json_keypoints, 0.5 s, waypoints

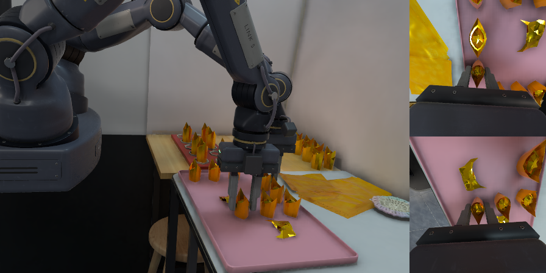R 459 -243 30, 0 0 -100, 99 -11 0, 31. L 569 -107 30, 0 1 -100, -99 12 0, 31. Base. Camera 201 -862 322, 26 94 -24, 97 -25 8
{"right": {"points": [459.8, -243.1, 149.8, 433.8, -239.7, 29.9, 485.0, -245.6, 29.7]}, "left": {"points": [569.0, -108.2, 150.0, 543.6, -104.2, 30.0, 594.5, -110.2, 29.9]}, "base": [0.0, 0.0, 0.000]}

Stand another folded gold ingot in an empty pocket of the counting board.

{"right": {"points": [465.0, -209.1, 226.4, 439.5, -205.9, 106.4, 490.3, -211.1, 106.3]}, "left": {"points": [558.6, -67.9, 226.6, 534.3, -64.4, 106.4, 584.5, -69.7, 106.7]}, "base": [-0.1, 0.0, 0.000]}
